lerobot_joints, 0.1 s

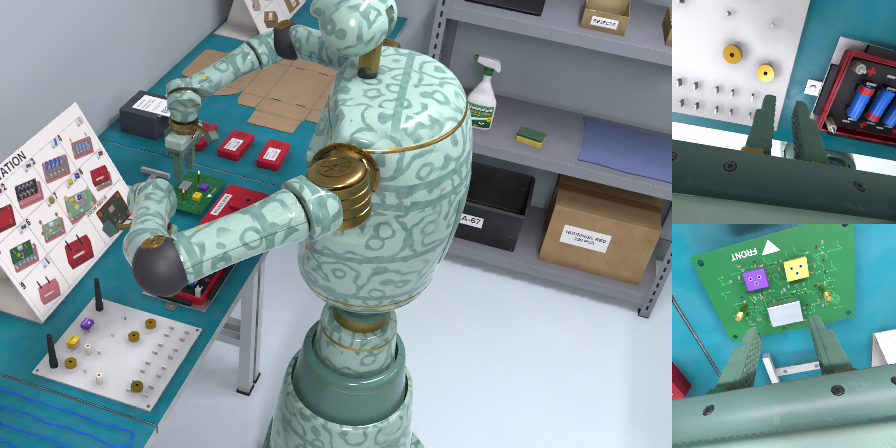R joints 80 44 -99 88 -125 83 30, 500 -259 64, 1 0 -100, 13 99 0, 48. L joints 84 44 -102 113 100 -90 -89, 406 187 98, 0 0 -100, -12 -99 0, 18. Torso joints 367. Base. Camera -62 1337 1226, 8 -79 -61, -98 -18 10
{"right_j1.pos": 80.4, "right_j2.pos": 43.6, "right_j3.pos": -98.7, "right_j4.pos": 87.6, "right_j5.pos": -125.2, "right_j6.pos": 83.3, "right_j7.pos": 30.1, "right_grip.pos": 44, "left_j1.pos": 83.8, "left_j2.pos": 44.5, "left_j3.pos": -101.6, "left_j4.pos": 113.1, "left_j5.pos": 100.4, "left_j6.pos": -89.8, "left_j7.pos": -88.9, "left_grip.pos": 16, "t1.pos": 367.2, "forward.pos": 0.0, "left.pos": 0.0, "turn_left.pos": 0.0}

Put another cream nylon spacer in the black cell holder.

{"right_j1.pos": 80.5, "right_j2.pos": 43.6, "right_j3.pos": -98.7, "right_j4.pos": 87.6, "right_j5.pos": -125.2, "right_j6.pos": 83.3, "right_j7.pos": 30.1, "right_grip.pos": 44, "left_j1.pos": 82.7, "left_j2.pos": 48.3, "left_j3.pos": -99.5, "left_j4.pos": 105.7, "left_j5.pos": 101.7, "left_j6.pos": -88.2, "left_j7.pos": -101.0, "left_grip.pos": 22, "t1.pos": 367.1, "forward.pos": 0.1, "left.pos": -0.2, "turn_left.pos": 0.0}
